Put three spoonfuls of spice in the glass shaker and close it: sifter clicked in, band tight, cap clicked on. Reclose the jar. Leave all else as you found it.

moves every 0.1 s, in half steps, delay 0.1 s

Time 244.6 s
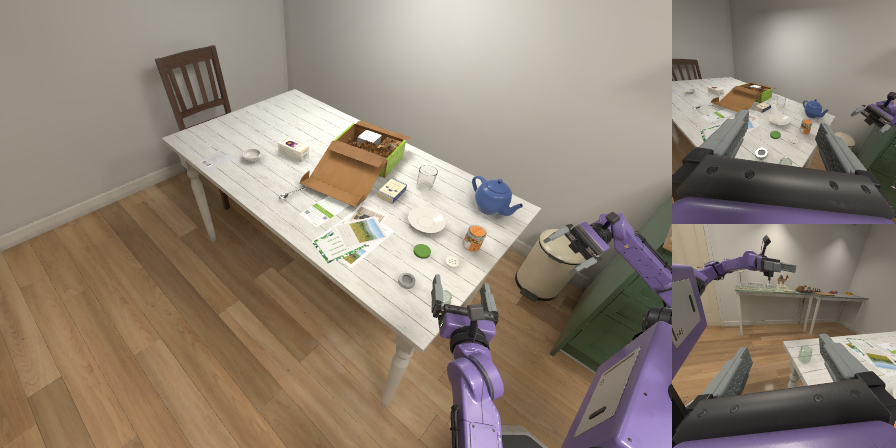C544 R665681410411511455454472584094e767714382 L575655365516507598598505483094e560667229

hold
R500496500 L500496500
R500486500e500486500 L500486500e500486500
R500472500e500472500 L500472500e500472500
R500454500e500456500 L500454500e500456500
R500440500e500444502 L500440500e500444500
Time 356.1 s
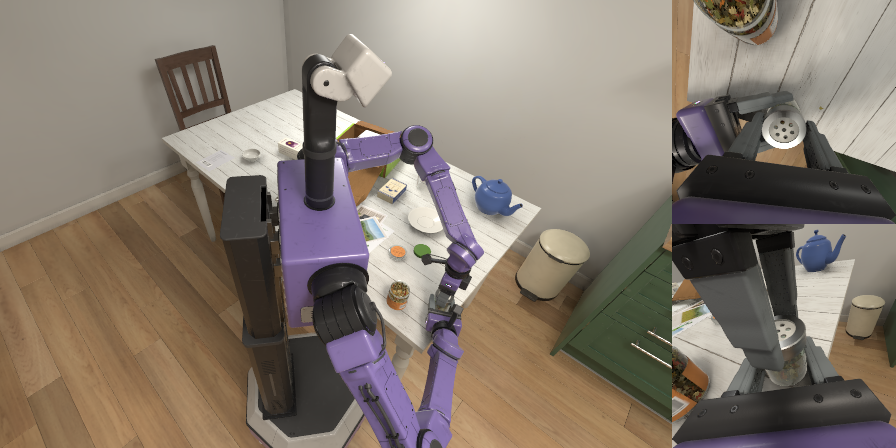C544 R594736408517528595598500482054e546687290 L594728405500600500556500583055e563635473

R496500501500470500500
hold
hold
hold
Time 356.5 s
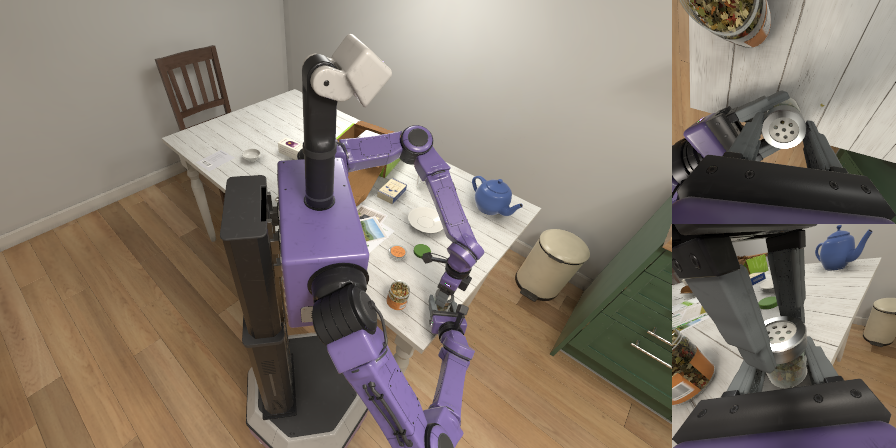C544 R593736409508527596600500492053e549686291 L594728405499600500560501580055e563635473

hold
hold
L500500502500510500516
hold
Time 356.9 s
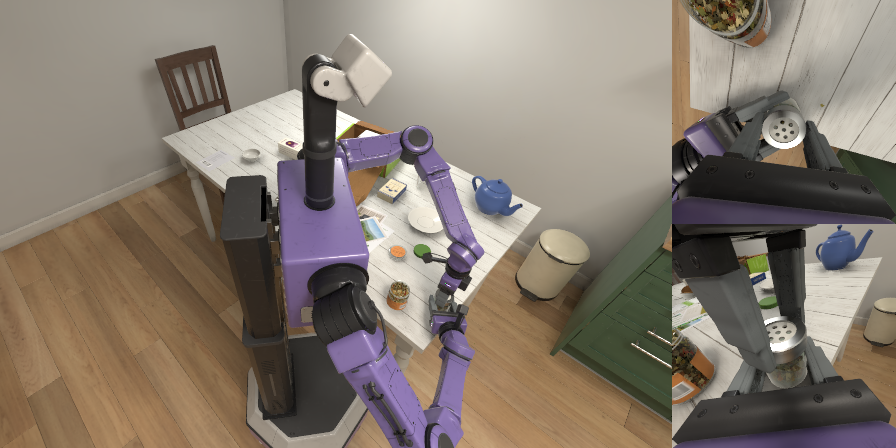C544 R593736409508527596600500492053e549686291 L594728405499600500561501579064e563635473

L500500502
hold
hold
L500496500500486500500
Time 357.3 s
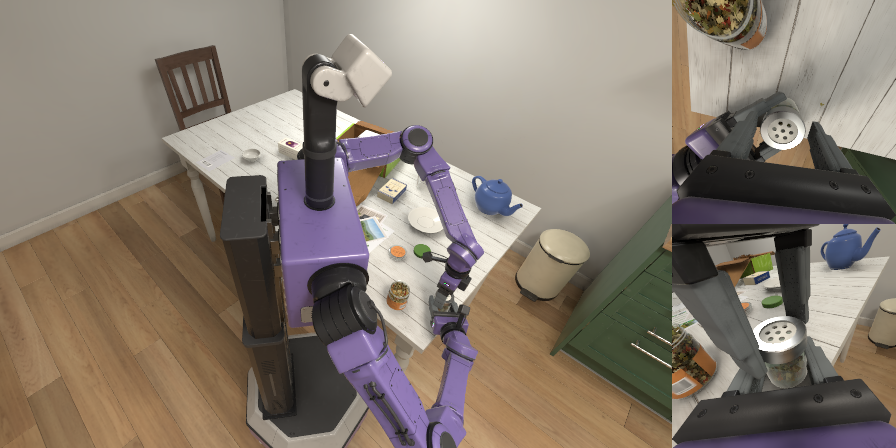C544 R593736409504527596600500495053e550686291 L594728405499600500564501577071e563635473

L500490500502464500500
L500480500502458500500
L500470500500466500500
L499462514499464496500
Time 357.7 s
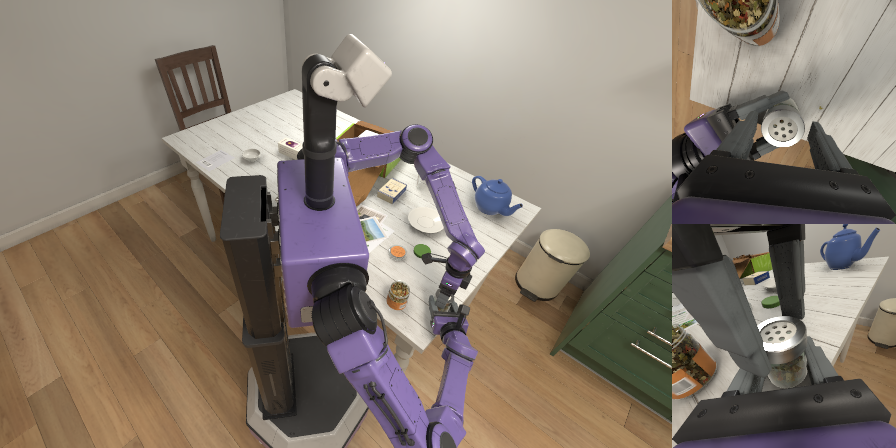C544 R593736409505527596600500495053e550686291 L594726405499600501549500587071e563634473

L496456538496446491500
L494462562493418486500
L493474576490396481500e462484596
L492488580486384480500e460500596
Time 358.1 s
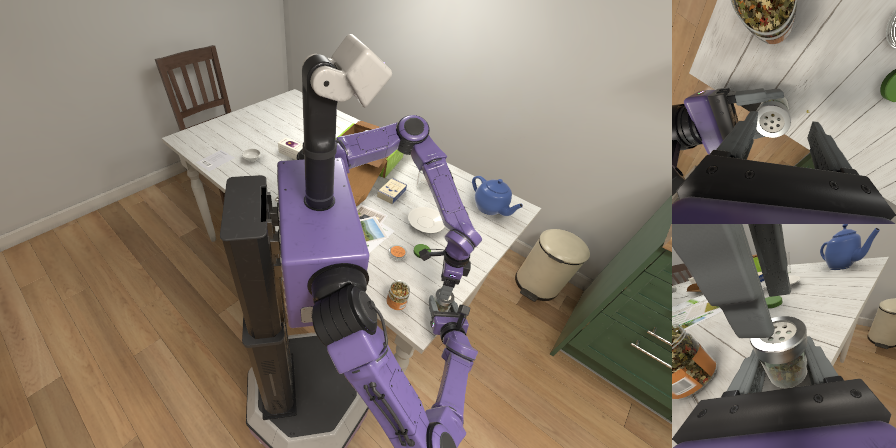C544 R593736409505527596600500495053e550686291 L593720412506600498516501599071e560630483

Re496504499 L493498578482378482500
L492502574477376483500
L492504572473374484517
L493504568469374483500
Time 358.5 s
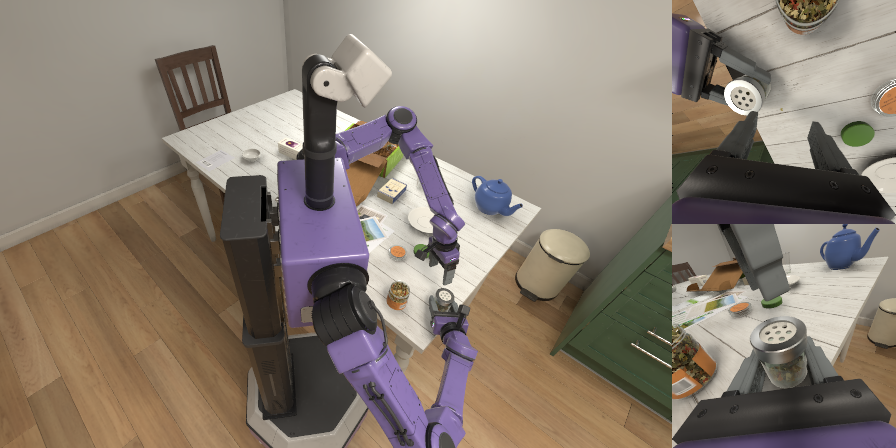C544 R593736409505527596600500495053e550686291 L592719423516599495461511591071e555631494

L493506566465374484500
L494508564460376485500
L494508564456378486500e427554580
L494508564452380487500
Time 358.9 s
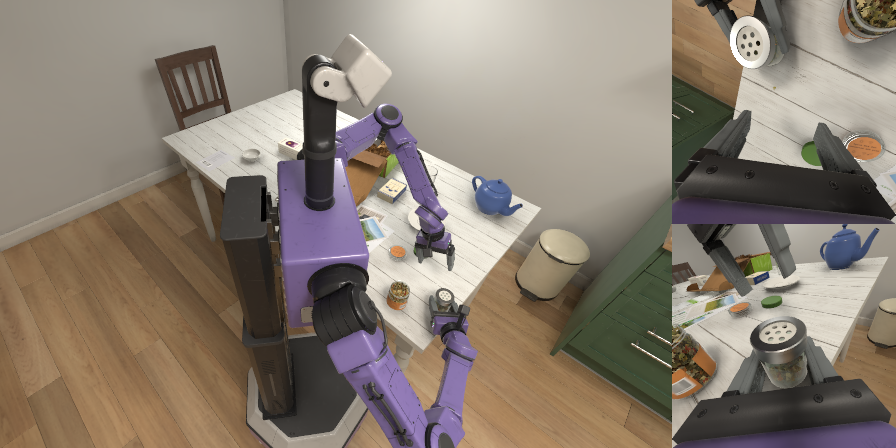C544 R593736408505527596600500495053e549686291 L591720434531595492412531536088e543637510

L496510565447380488500
L495512567445382490500
L495512569441384489500
L492514570439388490500
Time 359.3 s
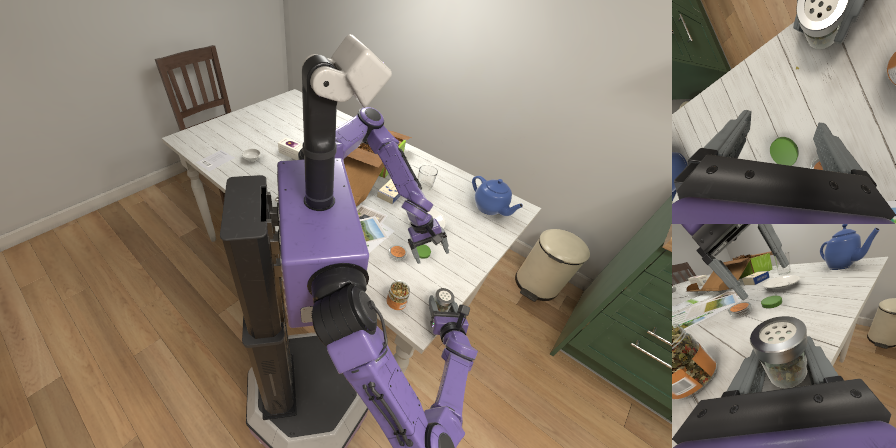C544 R593736408505527596600500495053e549686291 L590722444543590488413537468088e529646521

L492518574434390491500
L491522576432394493500
L490526580431400495500
L492526572442418495500
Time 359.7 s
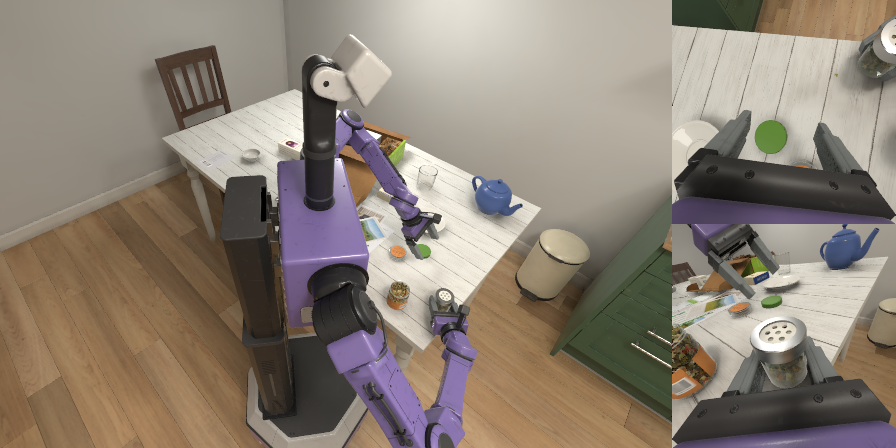C544 R593736408505528596600500495053e549686291 L589725456554583485449519416088e513651527

L493524560456440496500
L495516540472462498500
L497510522
hold
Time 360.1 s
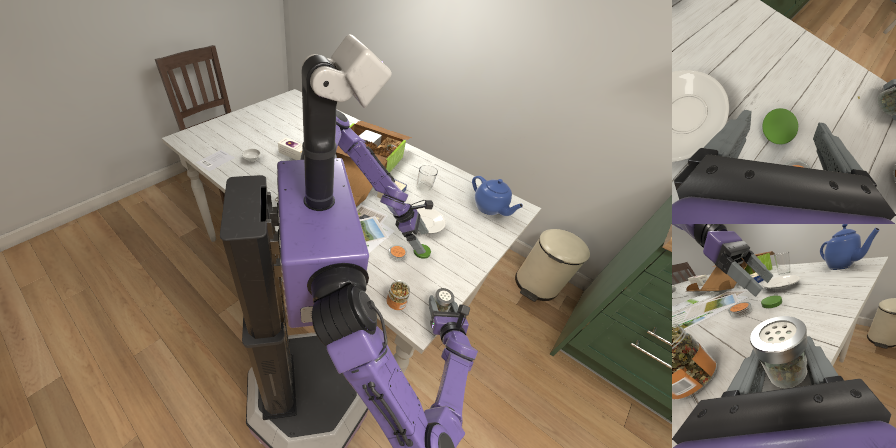C544 R593736408505528596600500495053e549686291 L588728463559579484474501404088e504652529

hold
hold
L500502500
L502512498
L507524495
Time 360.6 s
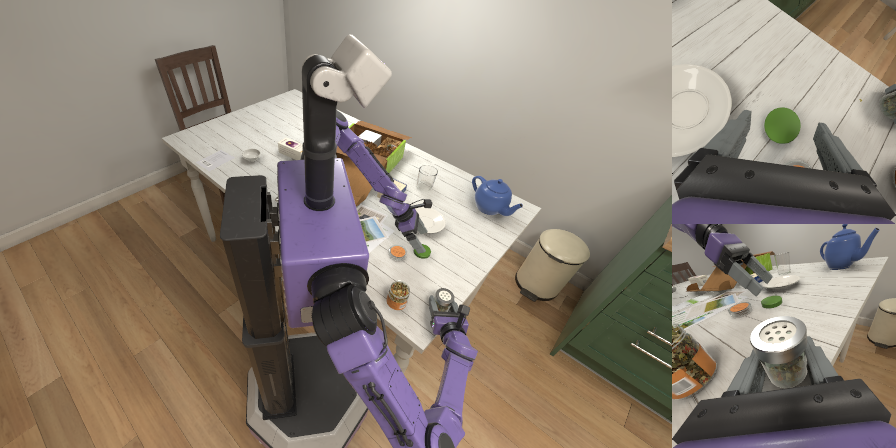C544 R593736408505528596600500495053e549686291 L588728464560579485475500403088e504652529

L513540495498500500500
L518548494
L518550494
L513542495
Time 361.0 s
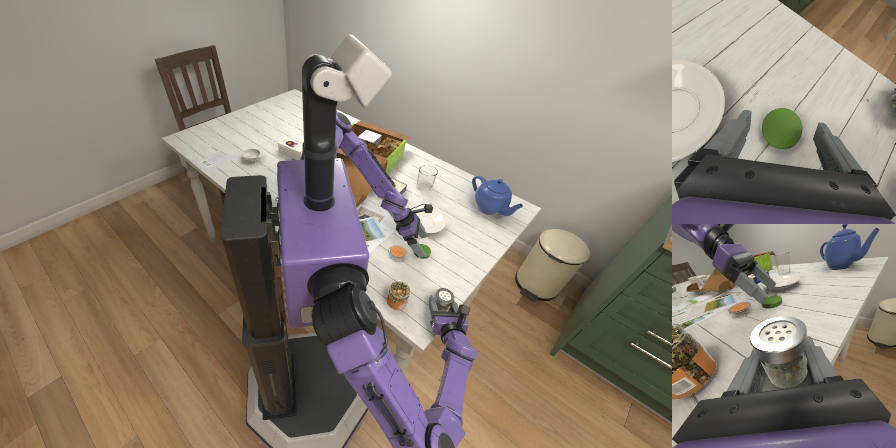C544 R593736409505528596600500495053e549686291 L591735463560579484475499403088e508655528

L509530498
L504516499
hold
hold
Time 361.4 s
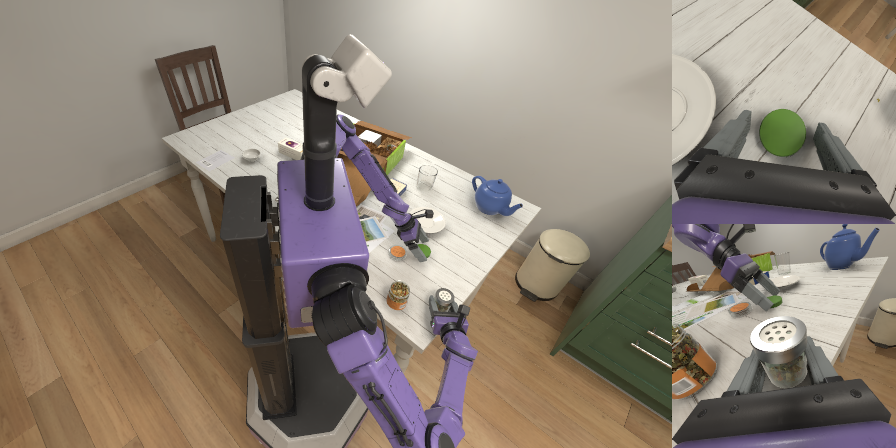C544 R593736409505527596600500495053e549686291 L592739462560579484475499403088e511656527

hold
L500500500500500500462
hold
hold
hold
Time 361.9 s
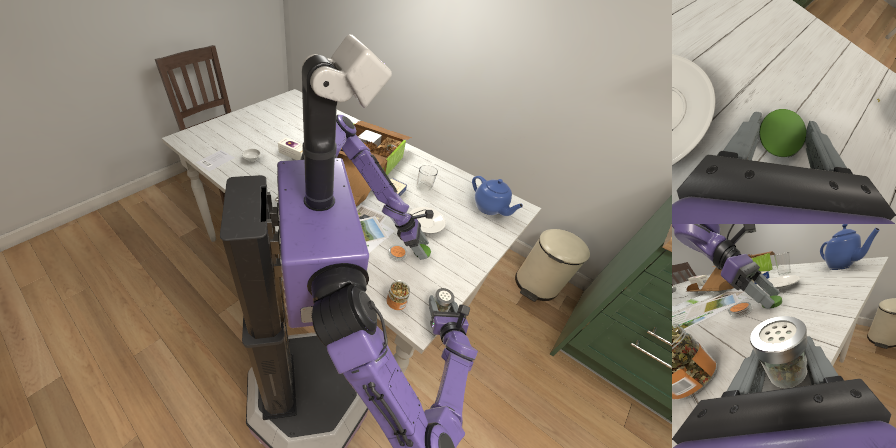C544 R593736409505527596600500495053e549686291 L592739462560579484475499403062e511656527

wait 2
L500486500
L500472498
L501450478
L503436451e517494496
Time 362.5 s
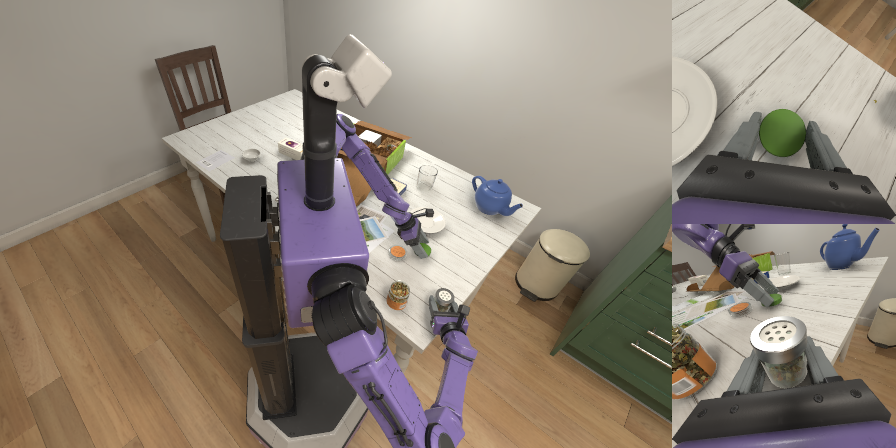C544 R593736409505527596600500495053e549686291 L592735462560579484475499403062e510655528

L506432417e549502484
L509436389e578510472
L511444371e604512458
L510450363e615518444
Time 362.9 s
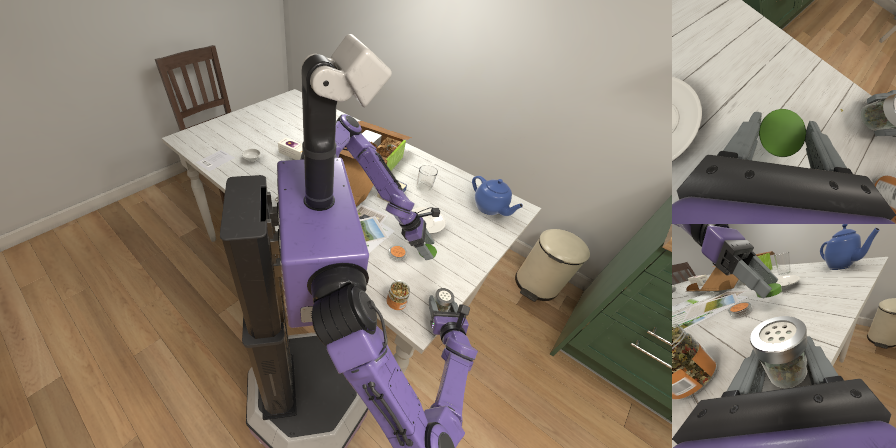C544 R593736409505527596600500495053e549686291 L593726447560579484475500403062e519656525

L511452361
L509456361
L509460359
L509468359
